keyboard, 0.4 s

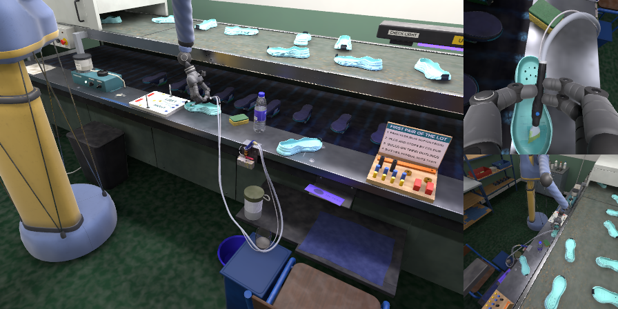R -150 738 1679, 42 86 -29, -48 -6 -87, 6, tips 0 -16 158, 15 12 159, -15 12 160. Base. Camera 1562, 0 55 83, 100 -1 0

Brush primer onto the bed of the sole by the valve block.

> d1 f4 w8 q3 x6
